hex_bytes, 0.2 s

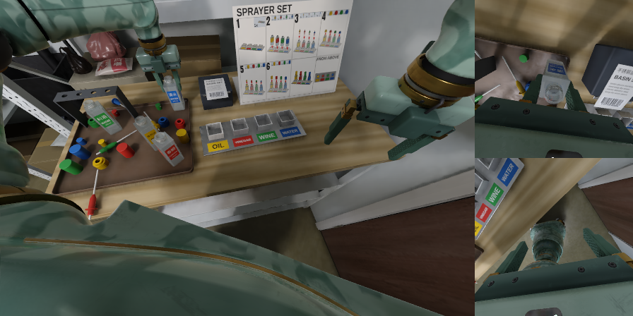R 243 255 177, 0 100 -1, 95 0 -31, 110. L -231 356 494, 1 100 0, 99 -1 16, 43. Base. Head 18 60. Camera 456, 0 87 50, 100 0 0

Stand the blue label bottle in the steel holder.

80080080080080080000079586071D800800800B2C800800800800800
